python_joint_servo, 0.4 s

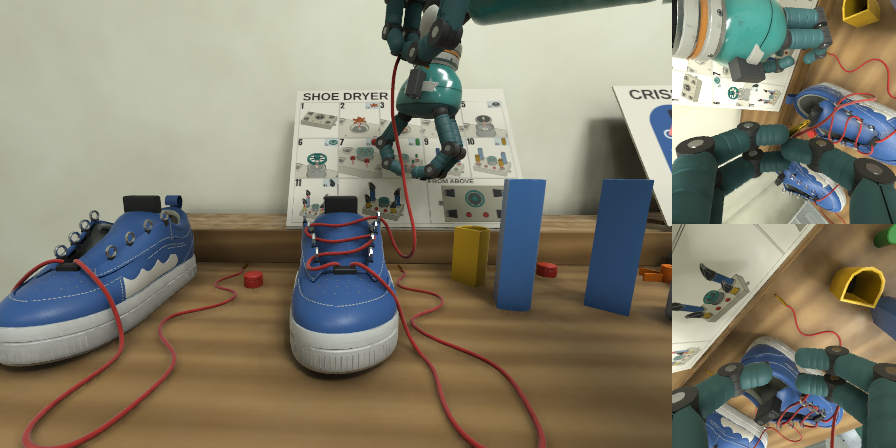R joints 117 51 -70 71 -78 91 1, 615 -106 150, 1 18 -98, -69 -71 -14, 17, tips 0 -18 129, 12 17 130, -12 17 130. L joints 154 25 -91 87 -91 98 -73, 518 -71 275, 62 28 -74, -71 -21 -67, 0, tips 0 6 129, 12 -5 131, -12 -2 130. Torso joints 378. Base. Head 0 10. Camera 188 0 158, 98 0 -17, 0 -100 0
right.servo_j([2.049, 0.890, -1.214, 1.235, -1.363, 1.591, 0.022])
right.gripper.move(0.017)
right.move_thumb(0.000, -0.018, 0.129)
right.move_index(0.012, 0.017, 0.130)
right.move_middle(-0.012, 0.017, 0.130)
left.servo_j([2.684, 0.439, -1.590, 1.511, -1.597, 1.702, -1.271])
left.gripper.move(0.000)
left.move_thumb(0.000, 0.006, 0.129)
left.move_index(0.012, -0.005, 0.131)
left.move_middle(-0.012, -0.002, 0.130)
torso.move(0.378)
base.move(0.000, 0.000, 0.000)
head.move(0.000, 0.175)

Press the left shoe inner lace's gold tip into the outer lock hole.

right.move_thumb(0.000, -0.018, 0.130)
right.move_index(0.012, 0.017, 0.131)
left.servo_j([2.675, 0.291, -1.721, 1.494, -1.678, 1.779, -1.338])
left.move_thumb(0.000, 0.003, 0.127)
left.move_index(0.012, -0.001, 0.129)
left.move_middle(-0.012, 0.000, 0.129)
head.move(0.002, 0.175)
